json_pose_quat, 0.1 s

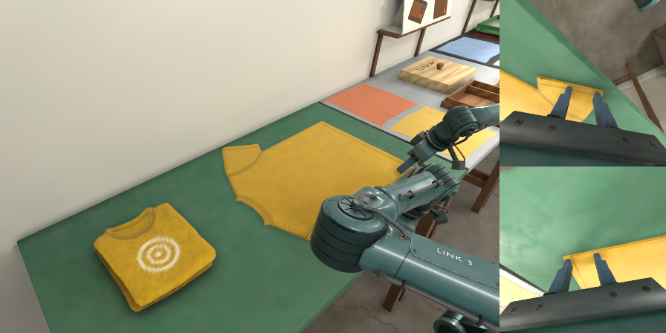R 489 -214 17, 42 1 -91, -1 100 0, 40. L 402 105 21, 36 22 -91, -54 84 -1, 40. Base. Camera 181 649 638, 61 -50 -62, -65 -76 -1
{"right": {"position": [0.489, -0.214, 0.017], "rotation": [0.215, -0.003, 0.977, 0.003], "gripper": 0.040}, "left": {"position": [0.402, 0.105, 0.021], "rotation": [0.209, -0.273, 0.937, 0.057], "gripper": 0.040}, "base": [0.000, 0.000, 0.000]}

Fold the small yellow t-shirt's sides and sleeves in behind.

{"right": {"position": [0.490, -0.214, 0.015]}, "left": {"position": [0.404, 0.105, 0.019]}}
